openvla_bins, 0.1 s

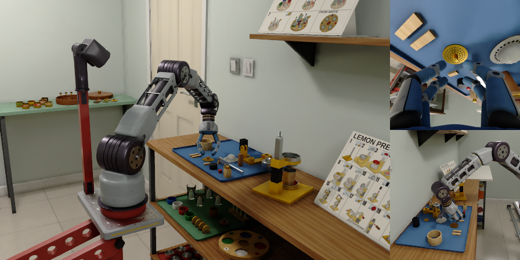R 63 107 1823, -2 98 -18, 100 2 -1, 30, tips 19 -23 146, 18 23 147, -18 23 146, -18 -23 147. Base. Camera 1449, 1 -96 -26

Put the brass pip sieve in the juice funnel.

128 130 129 128 128 128 59 128 129 128 128 126 128 128 127 128 128 129 128 128 128 128
